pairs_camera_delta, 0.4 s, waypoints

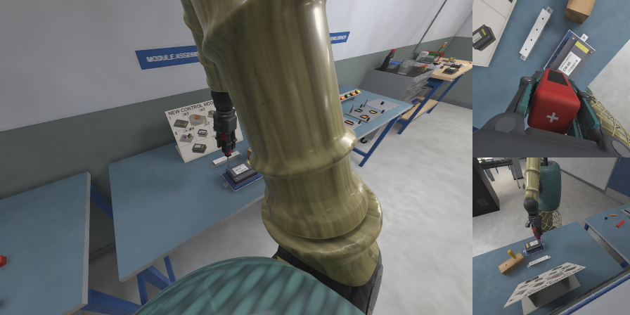R -44 -57 712, -1 72 70, 77 45 -45, 42. Base. Head -43 42. Camera 1513, 0 -74 -67

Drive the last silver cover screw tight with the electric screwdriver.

position x=+0 y=+10 z=+10 rotation rx=+0.0 ry=-0.3 rz=-0.2 grip=-9 | base forward=+0 left=+0 turn_left=+0.0 | head pan=+0.2 tilt=+0.0
